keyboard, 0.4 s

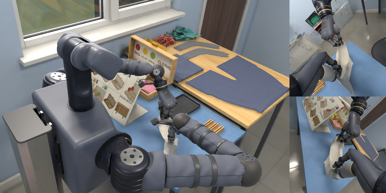R 182 901 895, 0 100 0, 8 0 100, 0, tips 13 39 125, 24 47 125, 7 50 125, -10 43 56, -22 41 51. L 156 893 1036, 0 100 -1, -59 1 81, 0, tips 14 -38 125, 24 -47 124, 7 -48 125, -10 -43 56, -22 -42 51. Base. Camera 1061, 4 60 80, 100 -7 0

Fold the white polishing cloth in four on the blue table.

R> d5 r42 s16 q1 L> a7 r37 s15 e2
